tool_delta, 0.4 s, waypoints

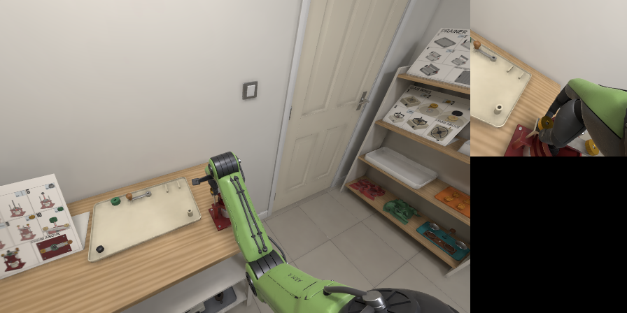R -80 532 499, 0 100 2, -33 -2 94, 10, tips 14 29 125, 16 64 125, 7 45 70, -10 42 62. Base. Camera 1581, 0 61 80, 100 0 0

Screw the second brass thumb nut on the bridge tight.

R500500500500500500503t490499500i510501500m500500499r500500500 B500500500
